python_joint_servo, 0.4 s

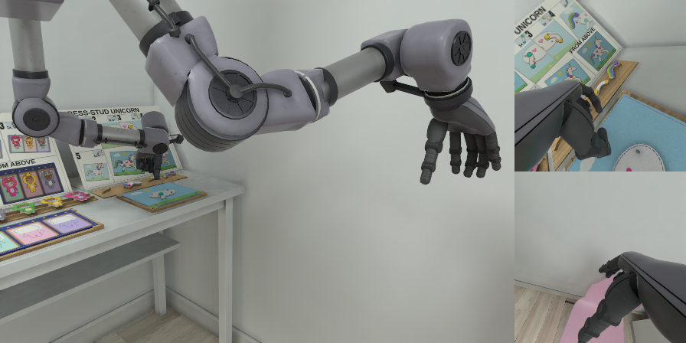R joints 23 23 87 24 -73 -1, 592 -425 995, 0 0 -100, 100 0 0, 96, tips 15 -12 123, 26 105 124, 5 106 125, -16 106 122, -40 102 103. L joints -8 8 87 -29 -78 93, 353 432 805, 0 -1 -100, -8 -100 1, 16, tips 15 -25 108, 23 -67 110, 5 -44 74, -11 -40 66, -27 -38 60. Torso joints 569. Base. Camera -8 -731 1143, 54 80 -25, 83 -56 2
right.servo_j([0.394, 0.407, 1.523, 0.412, -1.275, -0.020])
right.gripper.move(0.096)
right.move_thumb(0.015, -0.012, 0.123)
right.move_index(0.026, 0.105, 0.124)
right.move_middle(0.005, 0.106, 0.125)
right.move_ring(-0.016, 0.106, 0.122)
right.move_little(-0.040, 0.102, 0.103)
left.servo_j([-0.133, 0.147, 1.515, -0.504, -1.364, 1.619])
left.gripper.move(0.016)
left.move_thumb(0.015, -0.025, 0.108)
left.move_index(0.023, -0.067, 0.110)
left.move_middle(0.005, -0.044, 0.074)
left.move_ring(-0.011, -0.040, 0.066)
left.move_little(-0.027, -0.038, 0.060)
torso.move(0.569)
base.move(0.000, 0.000, 0.000)

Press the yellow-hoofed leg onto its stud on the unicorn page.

left.servo_j([0.058, 0.236, 1.291, -0.353, -1.610, 1.995])
left.move_middle(0.005, -0.044, 0.073)
